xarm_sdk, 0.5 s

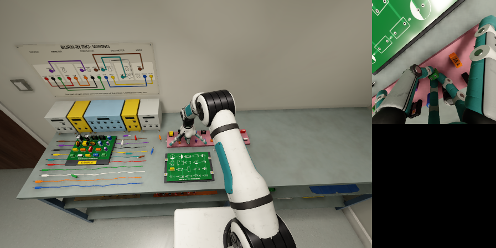R 654 145 36, 0 0 -100, 100 1 0, 12, tips 0 -15 148, 112 -37 130, 8 11 148, -8 11 148, -113 -37 129. Base. Camera 22 185 921, 66 -3 -75, -4 -100 0
arm.set_servo_cartesian([653.7, 145.2, 35.8, 179.9, 0.2, 90.3])
arm.set_gripper_position(64)
arm.move_thumb(0.0, -15.0, 147.8)
arm.move_index(112.0, -36.6, 129.9)
arm.move_middle(7.9, 10.9, 147.9)
arm.move_ring(-7.7, 10.8, 148.2)
arm.move_little(-112.9, -37.0, 128.8)
base.move(0.0, 0.0, 0.0)

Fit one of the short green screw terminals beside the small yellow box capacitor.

arm.set_servo_cartesian([602.6, 167.4, 73.6, 179.9, 0.2, 90.3])
arm.set_gripper_position(0)
arm.move_thumb(0.0, -1.8, 139.0)
arm.move_index(101.9, -33.2, 137.9)
arm.move_middle(1.8, 1.9, 139.9)
arm.move_ring(-1.5, 0.8, 140.2)
arm.move_little(-102.2, -33.5, 137.9)
base.move(0.0, 0.1, 0.0)
